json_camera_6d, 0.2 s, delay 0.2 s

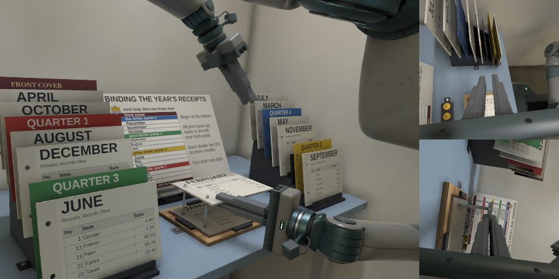R 29 135 799, -83 -19 52, 10 -97 -21, 4. L 103 -110 954, 52 78 34, 66 -12 -74, 14. Base. Camera 383, 10 -97 -21
{"right": {"position": [0.029, 0.135, 0.799], "rotation": [-0.548, 0.126, -0.827, 0.096, -0.973, -0.211], "gripper": 0.004}, "left": {"position": [0.103, -0.110, 0.954], "rotation": [0.543, -0.611, 0.576, 0.659, -0.115, -0.743], "gripper": 0.014}, "base": [0.000, 0.000, 0.000]}

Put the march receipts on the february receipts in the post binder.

{"right": {"position": [0.029, 0.135, 0.799], "rotation": [-0.548, 0.129, -0.827, 0.096, -0.972, -0.215], "gripper": 0.000}, "left": {"position": [0.134, -0.153, 1.060], "rotation": [0.499, -0.707, 0.501, 0.671, -0.051, -0.740], "gripper": 0.014}, "base": [0.000, 0.000, 0.000]}
